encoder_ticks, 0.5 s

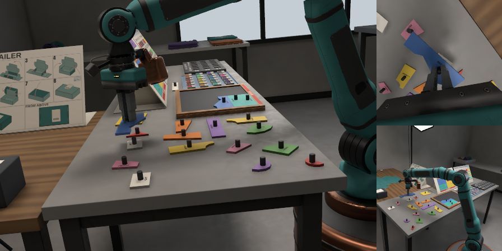R joints -30 17 85 0 77 140, 727 385 88, 0 1 -100, 94 -34 0, 11. Camera 378 1248 331, 21 -93 -30, -98 -19 -9
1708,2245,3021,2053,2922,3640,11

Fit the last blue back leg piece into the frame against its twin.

1822,2105,3204,2048,2883,3527,0
